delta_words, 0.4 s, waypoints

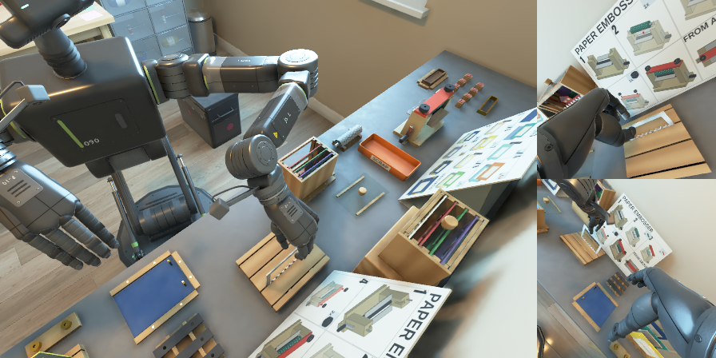R -292 405 199, 0 100 0, 85 0 -52, 96, tips 15 -12 123, 21 106 124, 4 106 125, -13 107 122, -28 104 102. L 56 546 221, 6 100 -6, -75 9 66, 9, tips 15 -30 124, 15 -64 125, 7 -43 74, -10 -40 66, -21 -39 60. Base. Camera 675, 1 80 60, 100 -1 0

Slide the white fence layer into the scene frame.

R up 1 away 1 tipaway 0 L down 24 near 2 tipaway 0 open 1t500500500i500499500m500500499r500499499l500500500 B500500500
